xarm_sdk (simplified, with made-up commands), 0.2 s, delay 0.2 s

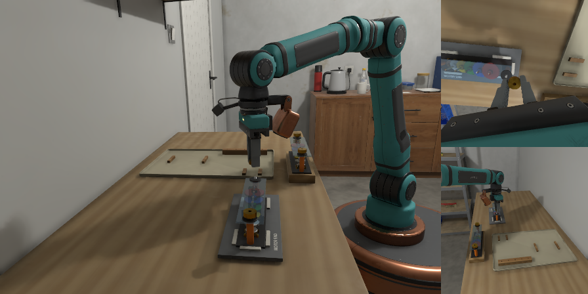R 710 339 912, 0 -1 -100, 5 -100 1, 24. Camera 871 1058 1160, -10 -96 -27, -99 12 -5
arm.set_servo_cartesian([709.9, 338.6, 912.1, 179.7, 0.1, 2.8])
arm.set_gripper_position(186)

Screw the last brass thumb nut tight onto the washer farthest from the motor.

arm.set_servo_cartesian([710.3, 358.9, 910.8, 179.8, 0.2, 16.8])
arm.set_gripper_position(0)
